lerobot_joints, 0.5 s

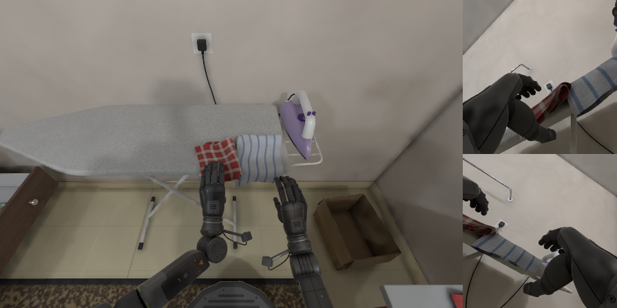R joints -18 -1 -2 90 -13 44 12, 411 -149 861, 96 18 -21, 20 4 98, 81, tips 15 -1 124, 21 95 125, 4 95 125, -13 95 121, -27 93 108. L joints 6 10 -51 80 -119 -61 126, 463 38 873, 98 -2 -21, -21 0 -98, 81, tips 15 1 124, 21 -95 125, 4 -95 125, -12 -95 122, -27 -93 108. Torso joints 344. Base. Head 0 49. Camera 72 0 1438, 65 0 -76, 0 -100 0
{"right_j1.pos": -18.2, "right_j2.pos": -1.1, "right_j3.pos": -2.3, "right_j4.pos": 90.4, "right_j5.pos": -13.2, "right_j6.pos": 44.1, "right_j7.pos": 11.6, "right_grip.pos": 84, "right_thumb_x.pos": 15.4, "right_thumb_y.pos": -1.0, "right_thumb_z.pos": 124.3, "right_index_x.pos": 20.7, "right_index_y.pos": 94.9, "right_index_z.pos": 125.4, "right_middle_x.pos": 4.3, "right_middle_y.pos": 94.8, "right_middle_z.pos": 125.3, "right_ring_x.pos": -12.6, "right_ring_y.pos": 95.5, "right_ring_z.pos": 121.4, "right_little_x.pos": -27.0, "right_little_y.pos": 92.7, "right_little_z.pos": 107.8, "left_j1.pos": 6.0, "left_j2.pos": 10.4, "left_j3.pos": -50.7, "left_j4.pos": 79.6, "left_j5.pos": -119.5, "left_j6.pos": -60.6, "left_j7.pos": 125.9, "left_grip.pos": 84, "left_thumb_x.pos": 14.8, "left_thumb_y.pos": 1.3, "left_thumb_z.pos": 124.2, "left_index_x.pos": 21.1, "left_index_y.pos": -94.7, "left_index_z.pos": 125.4, "left_middle_x.pos": 3.8, "left_middle_y.pos": -94.8, "left_middle_z.pos": 125.3, "left_ring_x.pos": -12.3, "left_ring_y.pos": -95.4, "left_ring_z.pos": 121.8, "left_little_x.pos": -27.0, "left_little_y.pos": -92.9, "left_little_z.pos": 107.7, "t1.pos": 344.5, "forward.pos": 0.0, "left.pos": 0.0, "turn_left.pos": 0.0, "pan.pos": 0.0, "tilt.pos": 48.7}

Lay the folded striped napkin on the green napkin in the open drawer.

{"right_j1.pos": -18.2, "right_j2.pos": -1.1, "right_j3.pos": -2.3, "right_j4.pos": 90.5, "right_j5.pos": -13.2, "right_j6.pos": 44.1, "right_j7.pos": 11.6, "right_grip.pos": 84, "right_thumb_x.pos": 15.3, "right_thumb_y.pos": -1.5, "right_thumb_z.pos": 124.2, "right_index_x.pos": 20.9, "right_index_y.pos": 95.4, "right_index_z.pos": 124.9, "right_middle_x.pos": 4.3, "right_middle_y.pos": 94.6, "right_middle_z.pos": 125.2, "right_ring_x.pos": -12.7, "right_ring_y.pos": 95.1, "right_ring_z.pos": 121.4, "right_little_x.pos": -27.3, "right_little_y.pos": 96.2, "right_little_z.pos": 106.3, "left_j1.pos": 10.1, "left_j2.pos": 9.0, "left_j3.pos": -50.1, "left_j4.pos": 75.5, "left_j5.pos": -118.3, "left_j6.pos": -59.3, "left_j7.pos": 127.4, "left_grip.pos": 84, "left_thumb_x.pos": 14.9, "left_thumb_y.pos": 1.1, "left_thumb_z.pos": 124.2, "left_index_x.pos": 21.0, "left_index_y.pos": -95.1, "left_index_z.pos": 125.3, "left_middle_x.pos": 3.8, "left_middle_y.pos": -94.7, "left_middle_z.pos": 125.1, "left_ring_x.pos": -12.3, "left_ring_y.pos": -95.6, "left_ring_z.pos": 121.8, "left_little_x.pos": -27.7, "left_little_y.pos": -95.9, "left_little_z.pos": 106.4, "t1.pos": 344.5, "forward.pos": 0.0, "left.pos": 0.1, "turn_left.pos": 0.0, "pan.pos": 0.0, "tilt.pos": 48.7}
